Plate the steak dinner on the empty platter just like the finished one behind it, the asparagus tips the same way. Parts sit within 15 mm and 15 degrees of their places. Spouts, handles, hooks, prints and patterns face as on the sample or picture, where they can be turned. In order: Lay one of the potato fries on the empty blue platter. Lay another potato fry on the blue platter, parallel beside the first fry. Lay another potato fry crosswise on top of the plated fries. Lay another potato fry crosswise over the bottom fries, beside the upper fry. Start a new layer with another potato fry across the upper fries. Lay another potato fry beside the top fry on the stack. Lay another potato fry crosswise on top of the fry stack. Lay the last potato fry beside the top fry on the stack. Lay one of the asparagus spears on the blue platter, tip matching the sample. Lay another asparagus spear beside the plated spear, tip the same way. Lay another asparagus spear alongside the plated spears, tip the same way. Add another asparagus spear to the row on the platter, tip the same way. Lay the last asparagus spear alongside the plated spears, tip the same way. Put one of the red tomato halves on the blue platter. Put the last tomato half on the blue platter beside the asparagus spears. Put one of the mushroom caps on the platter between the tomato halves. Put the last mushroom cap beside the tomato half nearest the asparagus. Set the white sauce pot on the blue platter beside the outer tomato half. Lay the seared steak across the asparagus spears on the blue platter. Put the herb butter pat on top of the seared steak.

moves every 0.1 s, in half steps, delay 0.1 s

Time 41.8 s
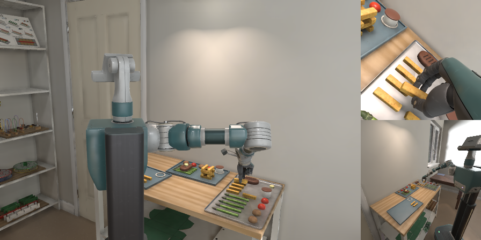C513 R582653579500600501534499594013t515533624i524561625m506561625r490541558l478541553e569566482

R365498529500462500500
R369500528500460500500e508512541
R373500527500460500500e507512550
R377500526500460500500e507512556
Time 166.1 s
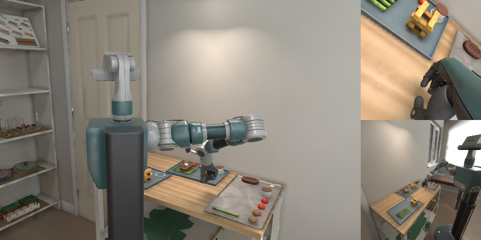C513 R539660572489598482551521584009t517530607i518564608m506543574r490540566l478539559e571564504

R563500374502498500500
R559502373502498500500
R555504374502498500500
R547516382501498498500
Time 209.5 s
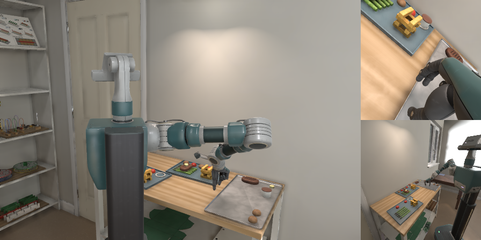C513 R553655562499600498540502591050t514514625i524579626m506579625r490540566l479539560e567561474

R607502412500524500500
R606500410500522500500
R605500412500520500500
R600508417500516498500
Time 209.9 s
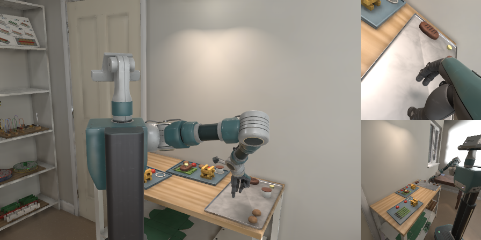C513 R575656543498600498555503584050t514514625i524579626m506579625r490540566l479539560e559552461

R588516426500514498500
R560526449500510498500
R534532471500506500500
R510524491
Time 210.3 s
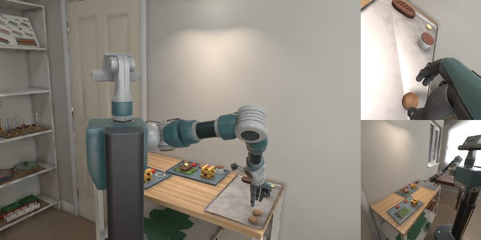C513 R593658528498600498563503578050t514514625i524579626m506579625r490540566l479539560e556549458

hold
R496500501
hold
hold
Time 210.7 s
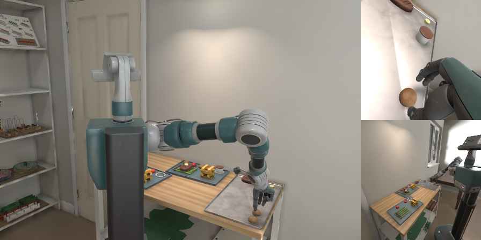C513 R594661527498600498563503578050t514514625i524579626m506579625r490540566l479539560e557552457

hold
R497500503
R497500507
hold
hold
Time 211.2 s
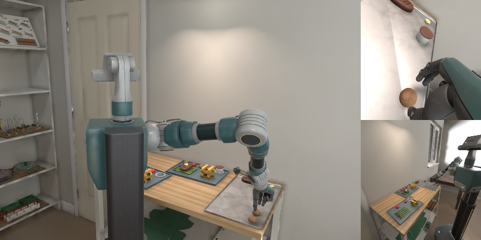C513 R594662527498600498563503577050t514514625i524579626m506579625r490540566l479539560e557552457

hold
hold
R494502501
R490504500
R490508500
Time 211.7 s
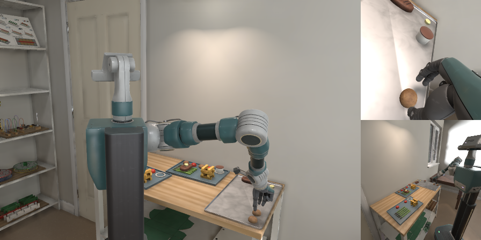C513 R594662527498600498563503577050t514514625i524579626m506579625r490540566l479539560e557552457

R494510501
R497512503
R499512502
R498512500
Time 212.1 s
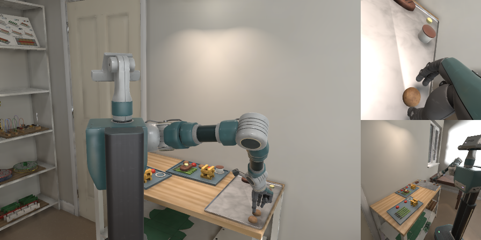C513 R593664527498600498563503577050t514514625i524579626m506579625r490540566l479539560e557555456

R498512500
R496512501
R497510503
R498510500
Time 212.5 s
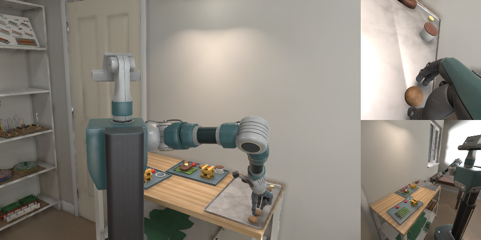C513 R593667527498600498563503578050t514514625i524579626m506579625r490540566l479539560e558558456

R498512500
R498512500
R500510502
R502510501
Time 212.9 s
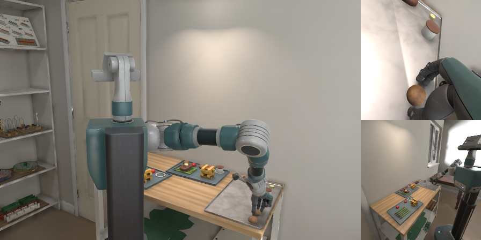C513 R594669527498600498563503578050t514514625i524579626m506579625r490540566l479539560e558560456

R502510501
R498498500
R498498500
hold
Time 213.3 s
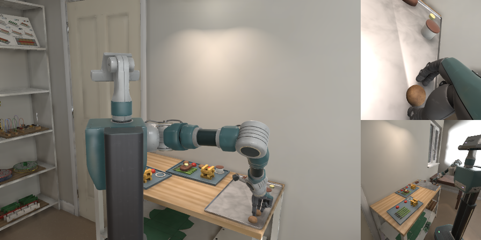C513 R594669527498600498563502578050t514514625i524579626m506578625r490540566l479539560e558561456

hold
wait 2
Rt501503500i500496500m500498501
R498500500t501505500i500494500m500496501
Rm500495500
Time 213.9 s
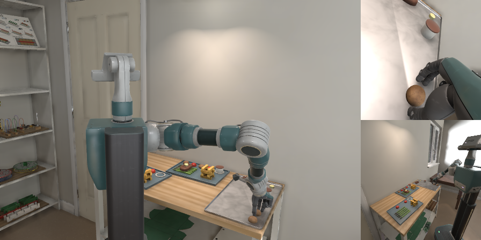C513 R594669527498600498563503577048t515515625i524577626m506578625r490540566l479539560e558561456

Rt500505500i500494500m500495500
Rt500505500i500493500m500495500
Rt500505500i500493500m500495500
Rt500505500i500493500m500495500
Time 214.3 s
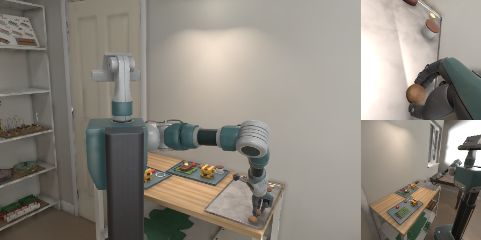C513 R594669527498600498563503578037t515520625i524570626m506573625r490540566l479539560e558561456

Rt500500499i499498499m500495500
Rm500495500
Rm500495500
Rt500505500i500496500m501500500
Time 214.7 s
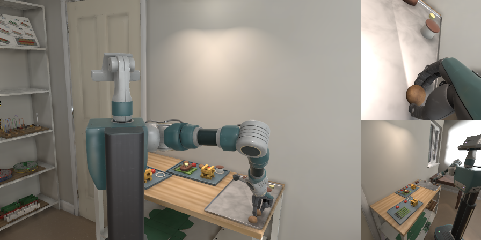C513 R594669527498600498563503577033t515520624i524568625m506567625r490540566l479539560e558561456

Rt500508499m500500499r500501498l500500498
Rr500500497
Rl500500497
Ri499497499r500500497
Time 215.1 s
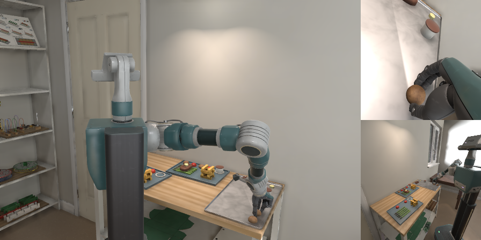C513 R594669527498600498563503577031t514522624i524567626m506567625r490540564l479539558e558561456

Ri499496499l500501498
hold
R499500502
R499490502
R497474503
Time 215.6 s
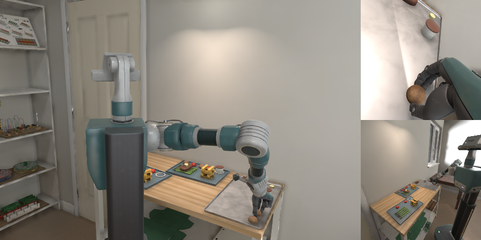C513 R594669527498600498563503577031t514522624i524567626m506567625r490540561l478540556e558561456

R483456514500498500500
R458446532500494500500t502505500r500501499l501500499
R429454556500490500500
R406472575500488500500
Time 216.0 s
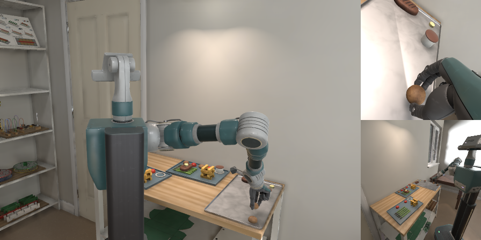C513 R591662530498600498562503578031t514522624i524567626m506567625r490540561l478540556e557554457

R393488586500486500500
R389496589500482500500
R389500587500480500500
R391500587500480500500
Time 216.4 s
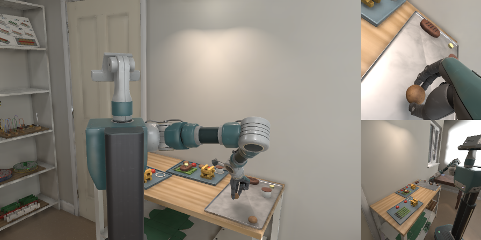C513 R569659548499600498553502585031t515522625i524567626m506567625r490541561l479540555e560558460

R391500587500480500500
R391498587498478500500
R391498587498476500500
R391500587500476500500
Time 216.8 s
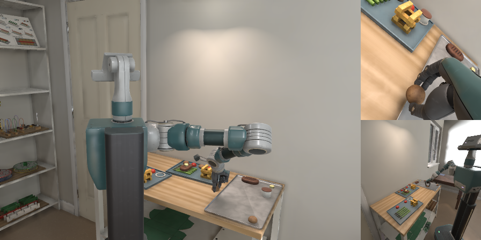C513 R548659566499600497540503592031t515522625i524567626m506567625r490541561l479540555e568566476

R391500587500476500500
R391498587500476500500t500505499m500499500
R393498586500476500500
R393498586502476500500
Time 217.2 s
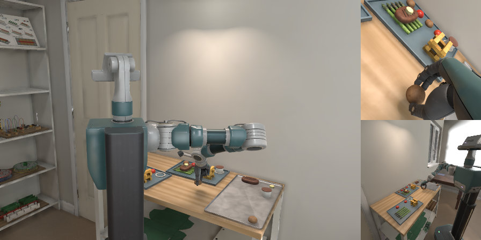C513 R526659583499600497524503597031t515522625i524567626m506567625r490541561l479540555e572572502

R392498584500476500500
R392498584502476500500
R392498584502476500500e453512626
R392498584502478500500
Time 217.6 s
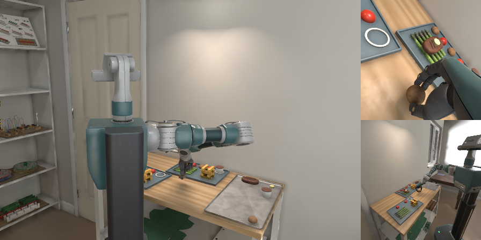C513 R505659601500600497508503600031t515522625i524567626m506567625r490541561l479540555e567577529

R395494586500478500500
R394498582500478500500
R394496584502480500500
R392496584502480501500
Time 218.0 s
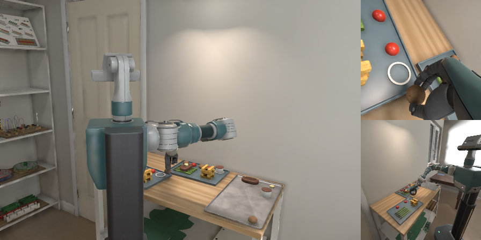C513 R484659618501600497492503600031t515522625i524567626m506567625r490541561l479540555e554578552

R392496584502482501500e409498585
R392498584502484501500
R398504581502486500500
R408518573502488500500
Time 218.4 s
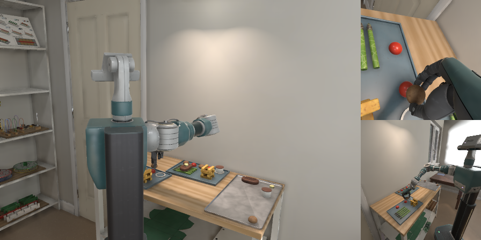C513 R462659636500600497480503598031t515522625i524567626m506567625r490541561l479540555e536578569

R431530555502490500500
R458538532
R484534512502498501500
R496518501502498501500
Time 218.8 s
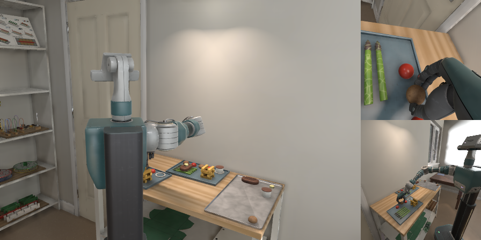C513 R449665646501600497475503597031t515522625i524567626m506567625r490541561l479540555e519583578

hold
hold
hold
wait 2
R501498496
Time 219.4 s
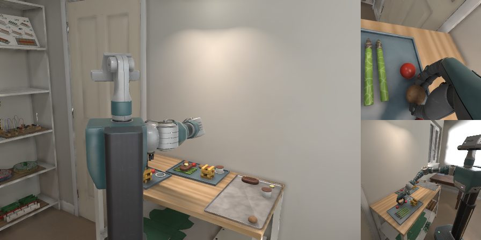C513 R449667646500600498474502597031t515522625i524567626m506567625r490541561l479540555e519584578

R501498494
hold
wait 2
R499500496
R499504496
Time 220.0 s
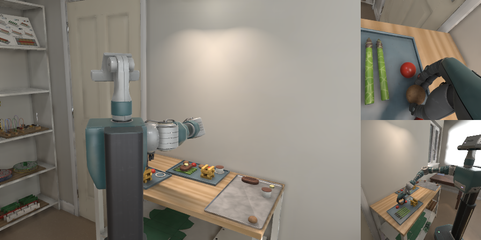C513 R450667646500600498474502597031t515522625i524567626m506567625r490541561l479540555e519584578

R499508496
R500510498
R500510498
R500510500
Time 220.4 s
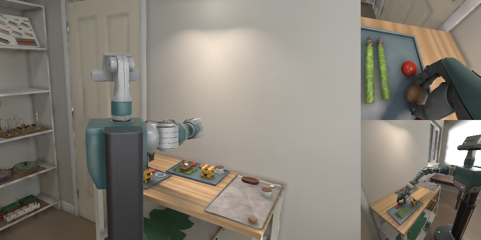C513 R450668645500600498474502596031t515522625i524567626m506567625r490541561l479540555e519585578

R500510500
R500508498e493498504
R499498496e500498500
Re500502500
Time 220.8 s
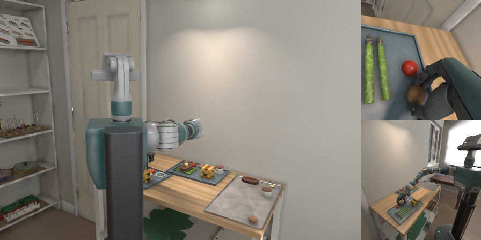C513 R450670646500600498474502596031t515521625i524567626m506567625r490541561l479540555e518586578

hold
hold
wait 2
R500498498t501504499i500497499
R500496498t500501500i500499500
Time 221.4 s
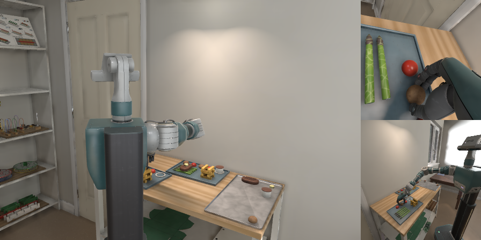C513 R450670646500600498474502596031t515522625i524567626m506567625r490541561l479540555e518586578

R500492498t500499500i500501500m500501500
R499486496t500499500m500502500
R499476496500500498500t500498500i500502500m500503500
R501466496t500497500i500503500m500503500
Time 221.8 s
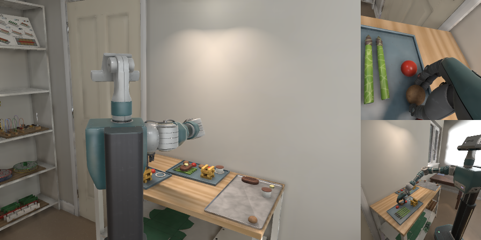C513 R450669646500600498474502597033t514520625i524568626m506568625r490541561l479540555e519585578

R510452491500504500500t500495500i500508500m500506500r500500501l500500501
R527446483500506500500t500494499i500510499m500509500r500500502l500500502
R561450470500512500500t501497499r500499503
R592466452498516500500t501499500r500499503l500500502
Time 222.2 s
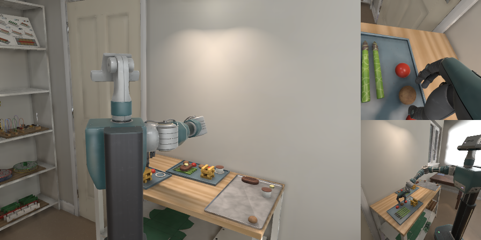C513 R452660645501600498476502597044t514516624i524575626m506574625r490541562l479540556e523581576

R615484438498520500500i500501500r500500502l500500502e597484439
R620494433500522500500r500500502e593488431
R617500430500524500500r500500502l500499501
R615502428498528499500
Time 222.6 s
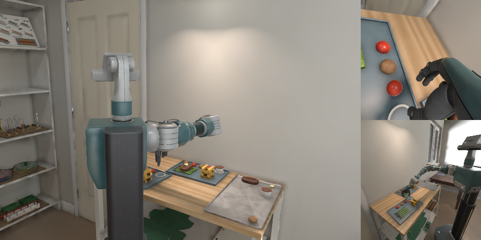C513 R474655634500600498489502599049t515515624i524579625m506579625r490540565l478540558e541578565

R612500425498530499500l500499501
R611500423498530499500
R611500419500532500500
R608500417500534500500
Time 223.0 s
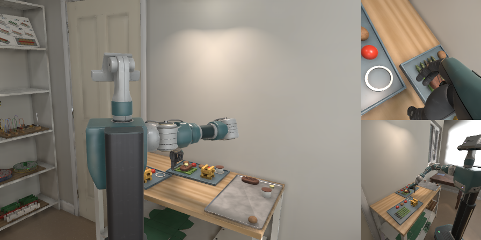C513 R497655620500600497509503600049t515515624i524579625m506579625r490540566l478539559e557577548

R605502414498536500500
R603502413498536500500
R602502409498536499500
R599500405500536498500e527486385
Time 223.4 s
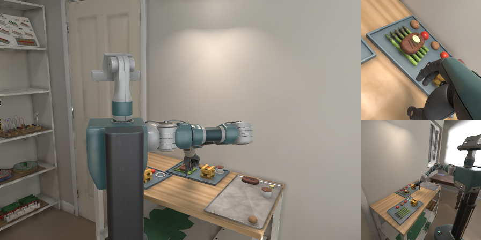C513 R518656603498600498533503594049t515515624i524579625m506579625r490540566l478539559e567576526

R596500402500536498500
R592500401500536500500e512490376
R590500399498536500500e502486376
R587500396498536500500e492486377
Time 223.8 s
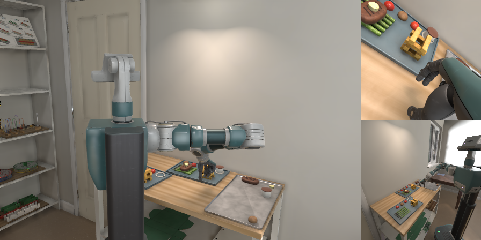C513 R536656587499600498552502585049t515515624i524579625m506579625r490540566l478539559e572573503

R586502392498536500500e482482379
R582502393500534500500
R580500391500534500500
R577500388500532498500
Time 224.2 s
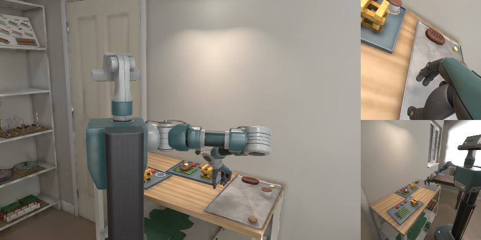C513 R556655563498600498574503567049t515515624i524579625m506579625r490540566l478539559e569570478

R574500386500530500500
R570500385500528500500e451446423
R569502383500526500500e457414457
R566502384498524499500e466398487
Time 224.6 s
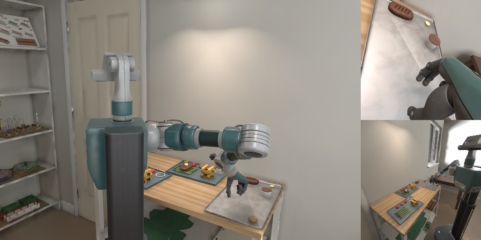C513 R571655540497600499586503550049t515515624i524579625m506579625r490540566l478539559e559561458

R559508392498520500500e474412504
R550516404500516500500e484442510
R533528431500512500500e499476515
R517532459e509502514
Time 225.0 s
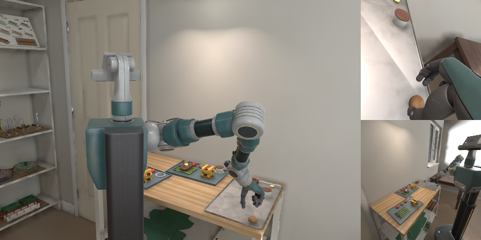C513 R584657518497600499592503538049t515515624i524579625m506579625r490540566l478539559e553544456

R503524487e511510512
hold
hold
R496498501500502498500
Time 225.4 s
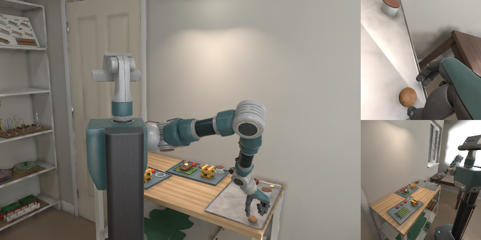C513 R586662512497600499593503536049t515515624i524579625m506579625r490540566l478539559e554545457

hold
hold
hold
hold
R499498502
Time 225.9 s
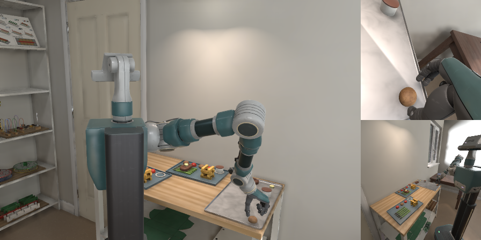C513 R586661512498600499594502535049t515515624i524579625m506579625r490540566l478539559e554545457

R497498505
hold
R497500505
hold
hold
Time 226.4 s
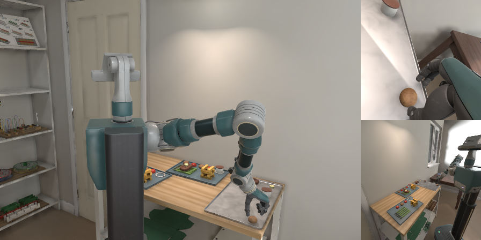C513 R586661513498600499594502535049t515515624i524579625m506579625r490540566l478539559e554545457

hold
R496500501
R493504504e509500512
R491506504e513498520
R493508506e513500522
R495510503e510502518
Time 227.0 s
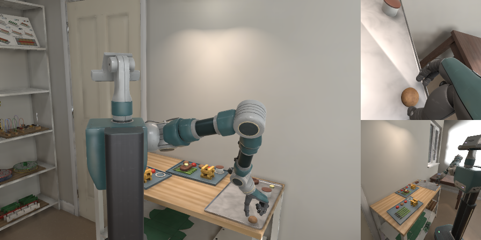C513 R586662513498600499594502535049t515515624i524579625m506579625r490540566l478539559e556545459

R497512503e512504518
R496510501498500500500e510504518
R498510500e510504518
R498512500e510506516
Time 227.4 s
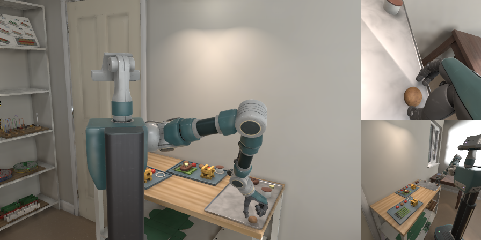C513 R585664514498600499594502535049t515515624i524579625m506579625r490540566l478539559e557545462

R498512500e510510510
R498512500e507512504
R500510500e507512504
R502510500
